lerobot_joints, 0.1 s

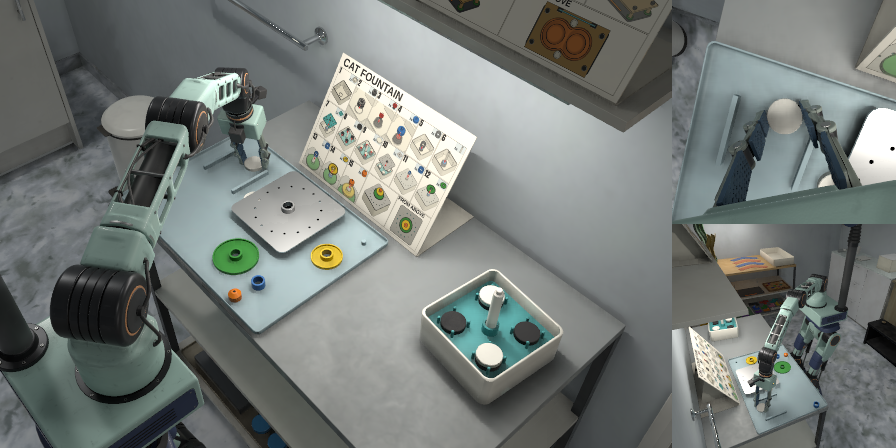R joints -38 77 4 41 -6 48 9, 619 464 30, 20 13 -97, 53 -85 0, 47. Torso joints 416. Base. Camera -137 -694 1205, 46 52 -72, 74 -67 -1
{"j1.pos": -37.5, "j2.pos": 77.1, "j3.pos": 3.5, "j4.pos": 41.4, "j5.pos": -6.2, "j6.pos": 47.7, "j7.pos": 9.3, "grip.pos": 34, "t1.pos": 416.2, "forward.pos": 0.0, "left.pos": 0.0, "turn_left.pos": 0.0}

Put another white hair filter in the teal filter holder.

{"j1.pos": -37.5, "j2.pos": 75.7, "j3.pos": 3.5, "j4.pos": 42.5, "j5.pos": -6.2, "j6.pos": 48.0, "j7.pos": 9.3, "grip.pos": 28, "t1.pos": 416.3, "forward.pos": 0.0, "left.pos": 0.1, "turn_left.pos": 0.0}
